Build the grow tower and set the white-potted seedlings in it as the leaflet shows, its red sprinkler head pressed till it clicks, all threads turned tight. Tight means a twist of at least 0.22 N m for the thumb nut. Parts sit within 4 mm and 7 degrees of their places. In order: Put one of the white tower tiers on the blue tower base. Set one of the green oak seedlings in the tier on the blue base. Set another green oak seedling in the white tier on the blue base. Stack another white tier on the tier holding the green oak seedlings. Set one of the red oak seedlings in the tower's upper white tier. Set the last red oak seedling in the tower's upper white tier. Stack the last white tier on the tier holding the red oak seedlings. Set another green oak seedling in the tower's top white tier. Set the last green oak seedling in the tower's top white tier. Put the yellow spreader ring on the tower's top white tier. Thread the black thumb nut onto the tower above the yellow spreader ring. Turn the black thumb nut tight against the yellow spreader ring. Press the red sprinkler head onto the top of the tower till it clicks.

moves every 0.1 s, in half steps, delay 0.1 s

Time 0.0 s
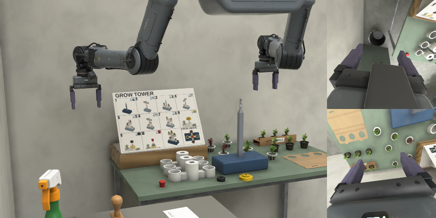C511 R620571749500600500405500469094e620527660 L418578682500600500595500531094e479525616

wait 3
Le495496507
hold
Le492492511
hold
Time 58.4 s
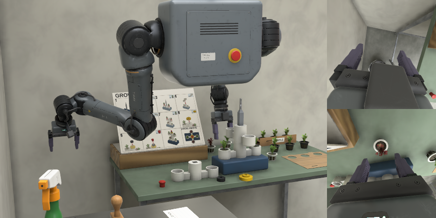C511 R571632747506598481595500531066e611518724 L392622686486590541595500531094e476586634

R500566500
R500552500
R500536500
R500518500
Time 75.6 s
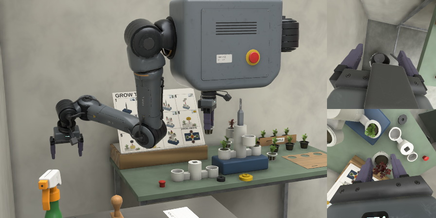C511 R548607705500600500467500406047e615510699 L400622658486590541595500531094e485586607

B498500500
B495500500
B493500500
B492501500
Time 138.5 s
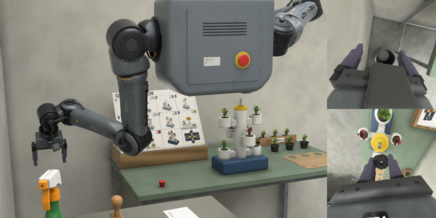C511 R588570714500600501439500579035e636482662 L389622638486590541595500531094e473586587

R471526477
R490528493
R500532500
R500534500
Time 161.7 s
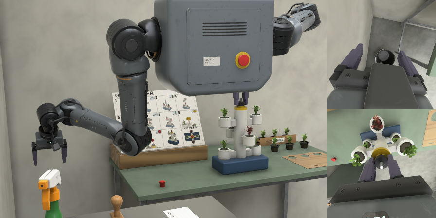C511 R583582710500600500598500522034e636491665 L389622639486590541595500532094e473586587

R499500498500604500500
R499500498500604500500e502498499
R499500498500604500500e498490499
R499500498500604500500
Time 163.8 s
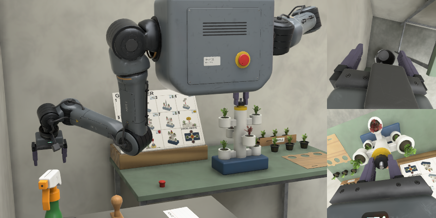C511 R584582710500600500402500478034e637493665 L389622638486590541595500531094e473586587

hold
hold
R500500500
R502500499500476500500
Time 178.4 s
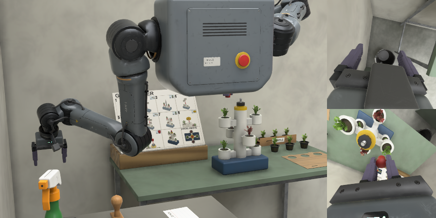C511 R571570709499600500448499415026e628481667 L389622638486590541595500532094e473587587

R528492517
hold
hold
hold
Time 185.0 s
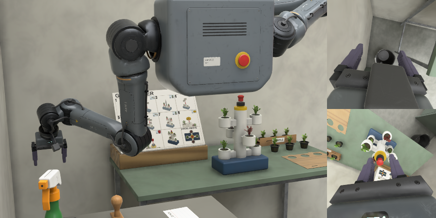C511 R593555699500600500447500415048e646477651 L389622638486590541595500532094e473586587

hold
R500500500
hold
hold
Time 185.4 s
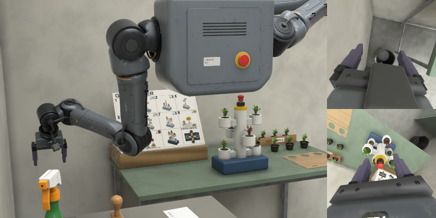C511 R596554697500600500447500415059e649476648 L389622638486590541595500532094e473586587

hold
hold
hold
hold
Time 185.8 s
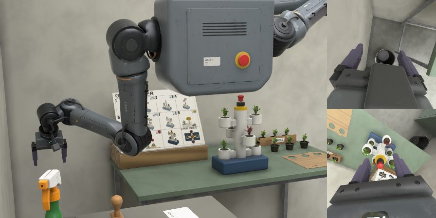C511 R596554697500600500447500415059e648476648 L389622638486590541595500532094e473586587

hold
hold
hold
hold
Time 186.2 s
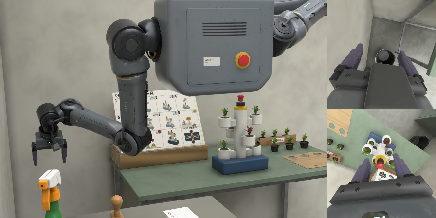C511 R596554697500600500447500415059e648476648 L389622638486590541595500532094e473586587

done
